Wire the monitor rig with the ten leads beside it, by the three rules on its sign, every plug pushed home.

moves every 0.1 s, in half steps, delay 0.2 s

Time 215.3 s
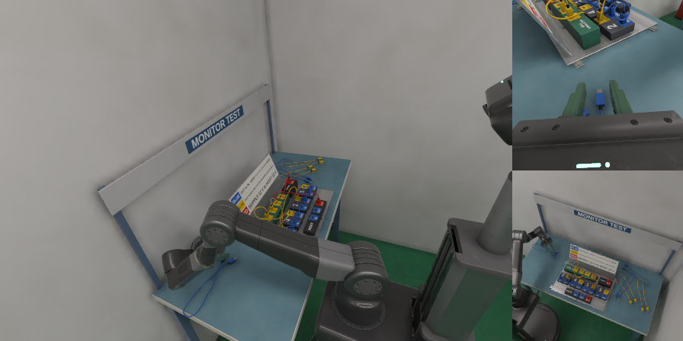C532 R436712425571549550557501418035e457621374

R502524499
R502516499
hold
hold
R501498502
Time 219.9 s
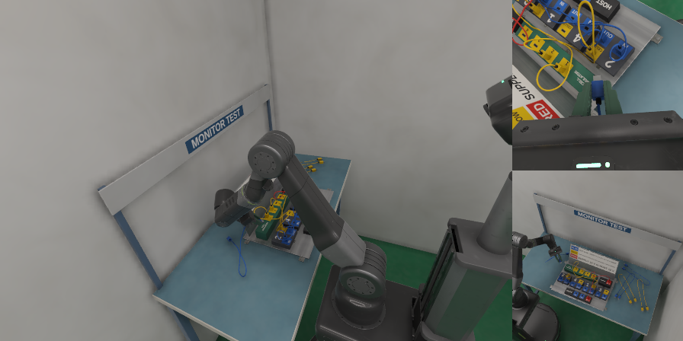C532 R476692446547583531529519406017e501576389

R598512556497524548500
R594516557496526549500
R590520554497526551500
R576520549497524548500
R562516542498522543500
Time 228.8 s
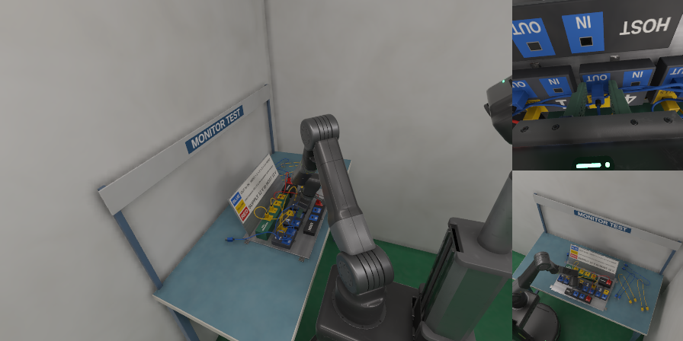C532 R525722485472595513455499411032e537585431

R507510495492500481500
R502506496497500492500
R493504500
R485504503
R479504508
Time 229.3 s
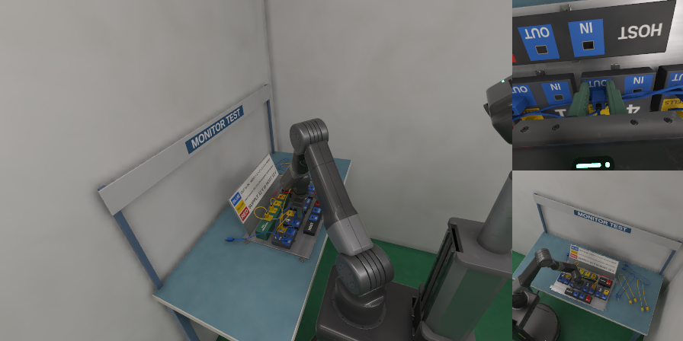C532 R526724484497600502455500411025e529588431

R475504510
R474504511
R474502511
R480492509
R487482506
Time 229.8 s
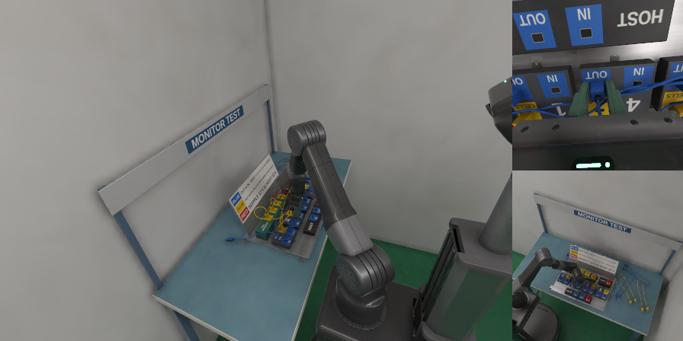C532 R523724486499600501455500411024e527589432

R505482494
R518490487501500502475
R515498490
R507498495
hold
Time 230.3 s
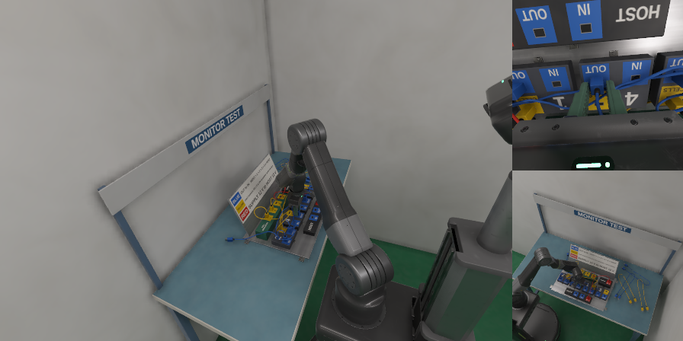C532 R522721486497600502455500411025e527587430

hold
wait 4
R503506498
R503512498
R503520498
R502526496
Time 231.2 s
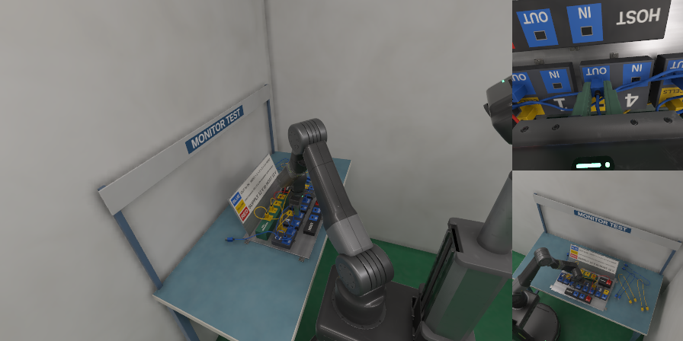C532 R522721486497600502455500411017e528587430

R502524496
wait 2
R502516496
R502508496
R502502496
R502498496500500500515
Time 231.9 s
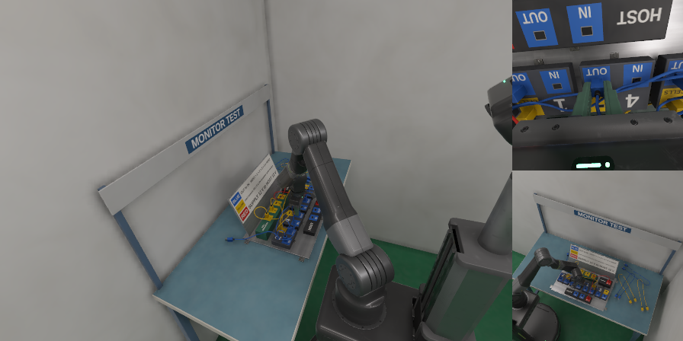C532 R523722486497600502455501411017e527588431

R502496496
hold
hold
hold
hold
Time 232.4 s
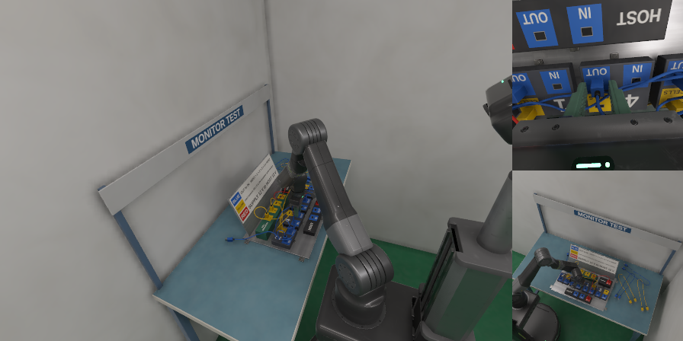C532 R523722486497600502455500411032e528587430

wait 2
R502490499500500500503
R500476497
R501450492501492494500
R502432486502480486500
R501432480506466477500
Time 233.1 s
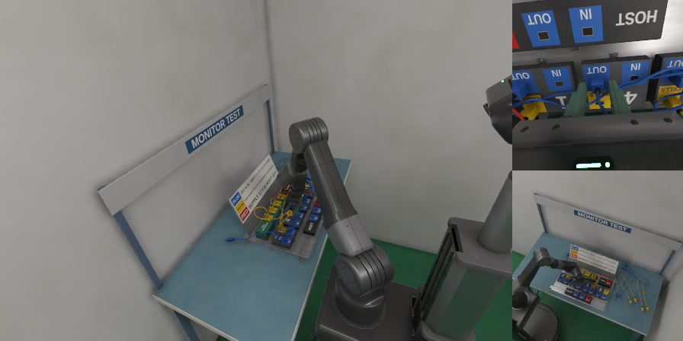C532 R523718485497600502456500410032e528586429

R497440475509454471500
R491450470514448471500
R483454465518448473500
R476458458520448476500
R465460451522446479500
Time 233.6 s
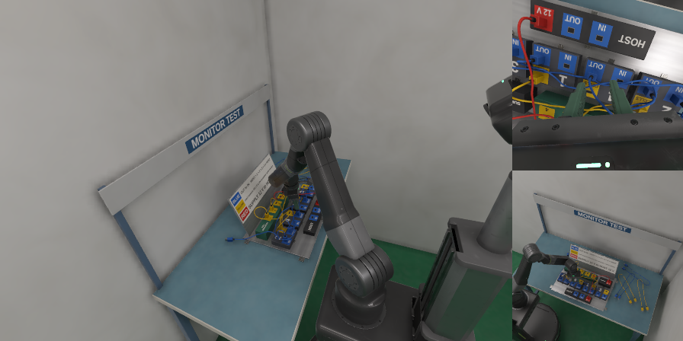C532 R522702480517598513493515401035e526576415

R457464442526446484500
R450466435526448489500
R442470428524450493500
R436474423521454495500
R427478414519458499500
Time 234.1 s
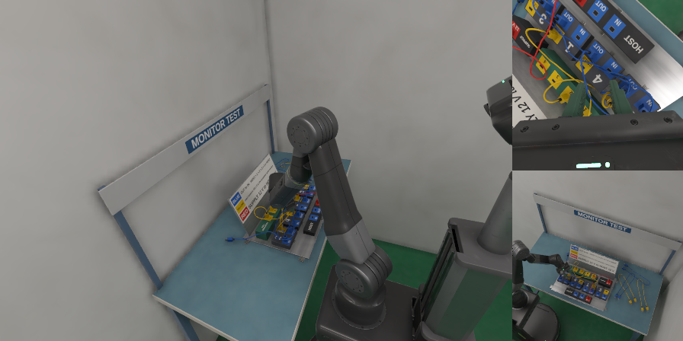C532 R511692465518588543542533415035e525567396

R422482410517460503500
R420484407514464502500
R419488405512470504500
R417490407508476504500
R420492407505480504500
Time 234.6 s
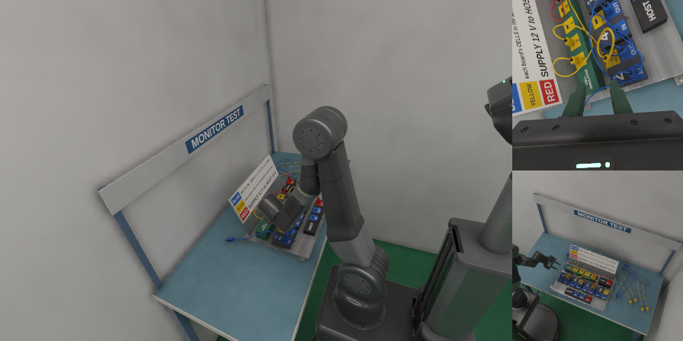C532 R491687442500580561569544442035e527562381

R422494410504488502500
R429496416
R444498434
R462498453
R475500468
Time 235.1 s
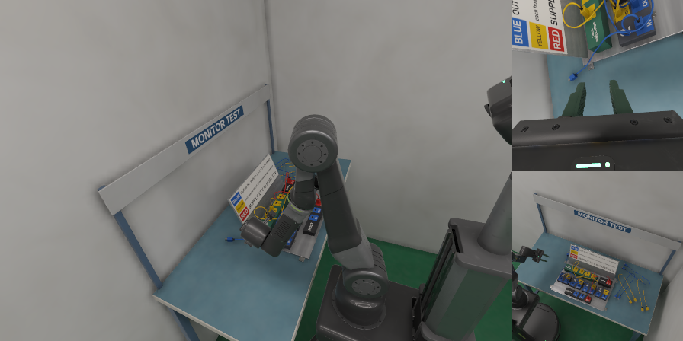C532 R472686420491577564574548453035e520563368

R480500475
R485500482
R491498487
hold
hold
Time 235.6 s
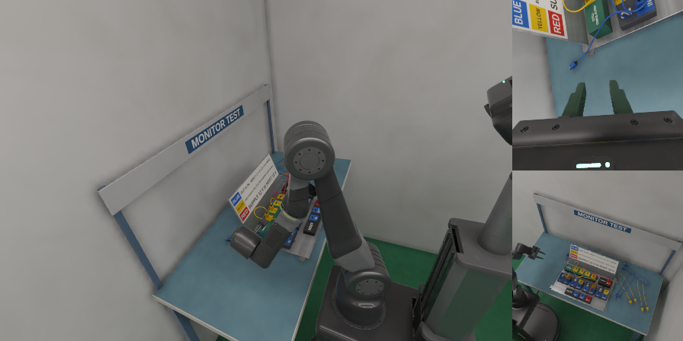C532 R464686410491577563574548453035e517564363

R501500502
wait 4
R503500500
hold
hold
hold
B500497500
B501487500
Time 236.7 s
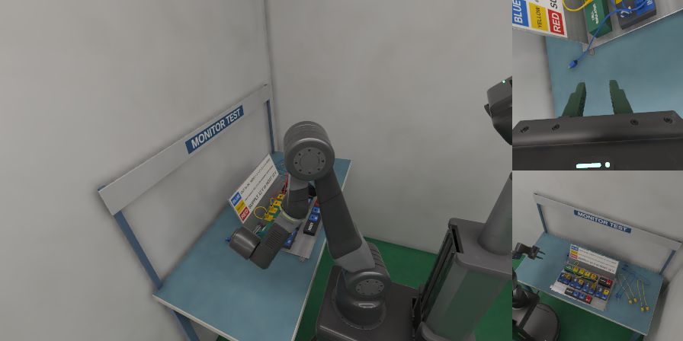C532 R464686410491577563574548453035e516564363

B502473500
B504459499
B505448499
R502500503 B505441499
B505438499
